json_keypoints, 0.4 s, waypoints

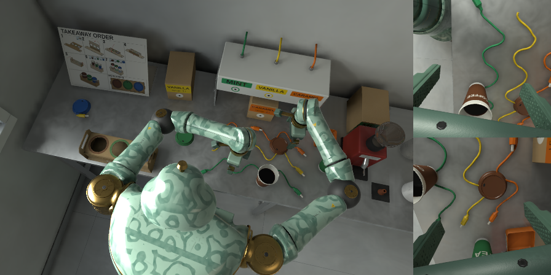R 544 -262 235, 1 1 -100, 97 24 1, 110. L 365 -84 231, 0 1 -100, 100 -1 0, 110. Base. Camera 13 -79 1277, 35 12 -93, 35 -94 1
{"right": {"points": [543.6, -262.5, 355.2, 481.2, -277.5, 234.7, 607.3, -245.9, 235.6]}, "left": {"points": [365.2, -84.6, 350.7, 430.2, -84.2, 230.8, 300.4, -83.1, 230.7]}, "base": [0.0, 0.0, 0.000]}

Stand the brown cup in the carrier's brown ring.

{"right": {"points": [542.7, -261.5, 355.9, 480.4, -276.6, 235.4, 606.5, -245.0, 236.4]}, "left": {"points": [363.9, -83.7, 351.2, 429.1, -83.5, 231.3, 299.1, -82.3, 231.0]}, "base": [16.2, -85.6, -0.041]}
